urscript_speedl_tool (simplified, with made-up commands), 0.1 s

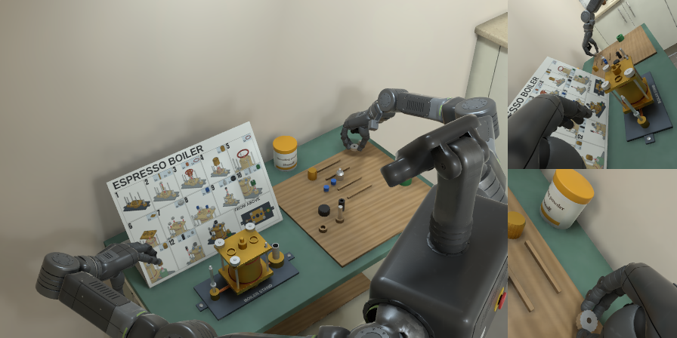R 243 1230 1477, 0 100 0, -85 0 52, 17, tips 15 31 124, 24 63 125, 6 62 125, -10 40 59, -21 40 54. L -318 1072 858, 19 96 21, -61 28 -74, 96, tips 15 12 123, 21 -106 124, 4 -106 125, -13 -107 122, -28 -104 102. Base. Camera 1281, -4 66 75, 100 6 0

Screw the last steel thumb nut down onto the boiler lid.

right: speedl(in_tool([0.006, 0.002, -0.003, 0.00, 0.00, 0.00]), a=5)
right: rq_move(250)
right: set_thumb([0.000, 0.000, 0.000])
right: set_index([0.000, 0.000, 0.000])
right: set_middle([0.000, 0.000, 0.000])
right: set_ring([0.000, 0.000, 0.000])
right: set_little([0.000, 0.000, 0.000])
left: speedl(in_tool([0.000, 0.000, 0.000, 0.00, 0.00, 0.00]), a=5)
left: rq_move(0)
left: set_thumb([0.000, 0.000, 0.000])
left: set_index([0.000, 0.000, 0.000])
left: set_middle([0.000, 0.000, 0.000])
left: set_ring([0.000, 0.000, 0.000])
left: set_little([0.000, 0.000, 0.000])
set_base([0.000, 0.000, 0.00])
